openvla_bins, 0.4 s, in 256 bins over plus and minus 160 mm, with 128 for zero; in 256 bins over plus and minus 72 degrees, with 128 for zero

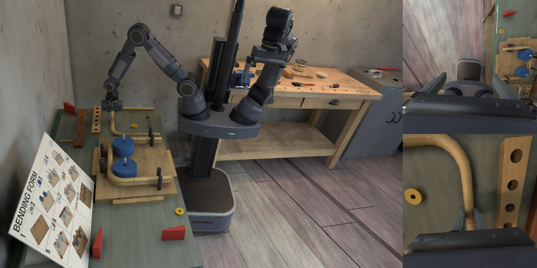R -508 -78 1536, -16 83 54, -95 2 -31, 19. L 221 -200 1010, -16 83 54, -98 -8 -17, 110. Base. Camera 1601, 16 -83 -54

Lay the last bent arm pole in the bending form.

132 108 114 128 128 128 1 128 128 128 128 128 128 255 128 128 128
